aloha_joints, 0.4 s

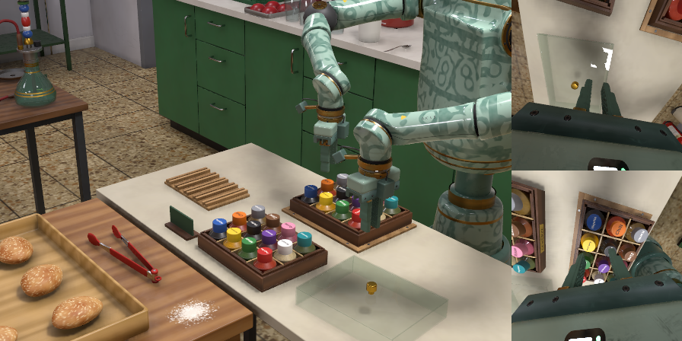R joints 87 12 -108 90 108 -85 -34, 424 -17 154, 0 0 -100, -67 -75 1, 43. L joints 78 55 -92 92 107 -90 -5, 475 327 164, 0 -1 -100, -94 -34 0, 18. Torso joints 425. Base. Camera 1131 1586 916, -28 -87 -41, -95 31 0
[1.357, 0.953, -1.603, 1.600, 1.867, -1.566, -0.089, 0.17, 1.512, 0.205, -1.879, 1.565, 1.879, -1.477, -0.588, 0.39, 0.425, 0.000, 0.000, 0.000]

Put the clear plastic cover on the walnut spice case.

[1.280, 0.942, -1.575, 1.395, 1.840, -1.481, -0.258, 0.38, 1.514, 0.381, -1.874, 1.636, 1.858, -1.471, -0.693, 0.39, 0.425, 0.000, 0.000, 0.000]
